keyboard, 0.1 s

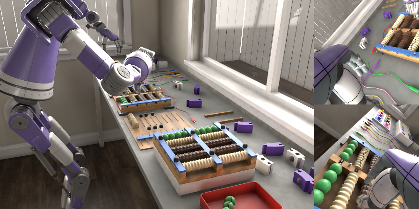R -100 530 1432, 0 100 0, -30 0 95, 17, tips 15 25 124, 15 70 126, 6 43 71, -10 40 64. L -266 415 1755, 0 100 0, -98 0 20, 61, tips 15 -9 124, 21 -85 125, 4 -85 125, -12 -85 122. Base. Camera 611, 0 39 92, 100 1 0

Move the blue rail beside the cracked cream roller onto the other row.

R> a8 w23 ring 0 0 1
